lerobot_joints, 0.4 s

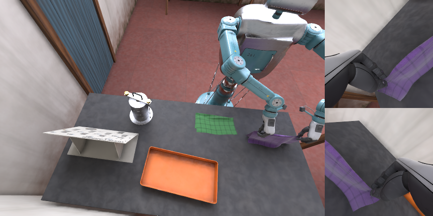R joints 90 1 -104 64 54 -61 75, 607 28 134, 0 0 -100, 100 5 0, 0, tips 14 34 125, 20 47 125, 5 46 125. L joints 87 45 -97 87 54 -51 54, 607 251 135, 0 0 -100, -100 5 0, 0, tips 15 -36 125, 22 -49 125, 4 -46 125. Torso joints 339. Base. Camera 1011 -524 965, -51 -6 -86, -14 99 2
{"right_j1.pos": 90.0, "right_j2.pos": 1.3, "right_j3.pos": -103.7, "right_j4.pos": 63.9, "right_j5.pos": 53.9, "right_j6.pos": -60.6, "right_j7.pos": 75.1, "right_grip.pos": 0, "right_thumb_x.pos": 14.3, "right_thumb_y.pos": 34.3, "right_thumb_z.pos": 124.9, "right_index_x.pos": 20.3, "right_index_y.pos": 47.4, "right_index_z.pos": 124.7, "right_middle_x.pos": 4.6, "right_middle_y.pos": 46.3, "right_middle_z.pos": 124.7, "left_j1.pos": 86.9, "left_j2.pos": 45.0, "left_j3.pos": -97.0, "left_j4.pos": 86.7, "left_j5.pos": 54.3, "left_j6.pos": -50.6, "left_j7.pos": 53.8, "left_grip.pos": 0, "left_thumb_x.pos": 15.3, "left_thumb_y.pos": -36.5, "left_thumb_z.pos": 124.8, "left_index_x.pos": 22.0, "left_index_y.pos": -49.1, "left_index_z.pos": 125.1, "left_middle_x.pos": 4.0, "left_middle_y.pos": -46.3, "left_middle_z.pos": 125.3, "t1.pos": 339.4, "forward.pos": 0.0, "left.pos": 0.0, "turn_left.pos": 0.0}

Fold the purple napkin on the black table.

{"right_j1.pos": 87.0, "right_j2.pos": 3.6, "right_j3.pos": -106.6, "right_j4.pos": 73.4, "right_j5.pos": 47.0, "right_j6.pos": -62.5, "right_j7.pos": 85.2, "right_grip.pos": 0, "right_thumb_x.pos": 16.4, "right_thumb_y.pos": 48.4, "right_thumb_z.pos": 120.6, "right_index_x.pos": 19.8, "right_index_y.pos": 40.5, "right_index_z.pos": 122.1, "right_middle_x.pos": 4.3, "right_middle_y.pos": 43.5, "right_middle_z.pos": 123.5, "left_j1.pos": 82.9, "left_j2.pos": 48.9, "left_j3.pos": -99.5, "left_j4.pos": 94.9, "left_j5.pos": 45.1, "left_j6.pos": -49.5, "left_j7.pos": 62.9, "left_grip.pos": 0, "left_thumb_x.pos": 15.8, "left_thumb_y.pos": -50.0, "left_thumb_z.pos": 120.4, "left_index_x.pos": 20.4, "left_index_y.pos": -41.0, "left_index_z.pos": 121.9, "left_middle_x.pos": 4.4, "left_middle_y.pos": -43.2, "left_middle_z.pos": 123.5, "t1.pos": 340.1, "forward.pos": 0.0, "left.pos": 0.0, "turn_left.pos": 0.0}
